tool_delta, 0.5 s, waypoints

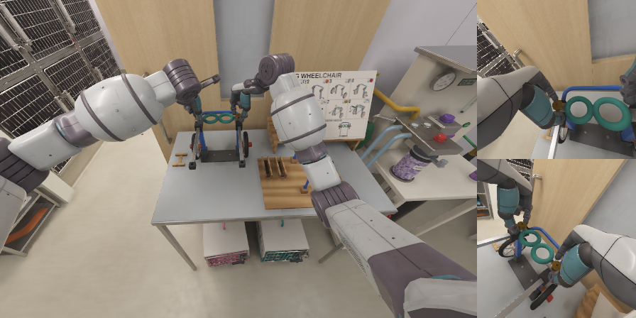R -1 413 642, -16 99 -4, -54 -5 84, 19, tips 22 30 153, 23 86 155, 9 54 93. L -172 412 627, 12 98 15, 55 6 -83, 19, tips 21 -30 153, 23 -86 155, 8 -54 93. Head -3 47. Camera 1536, 0 73 68, 100 0 0

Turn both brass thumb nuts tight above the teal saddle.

R499501502500500500481t500512500i501485500m500500500 L501500501500500500481t500486500i500505500m500500500
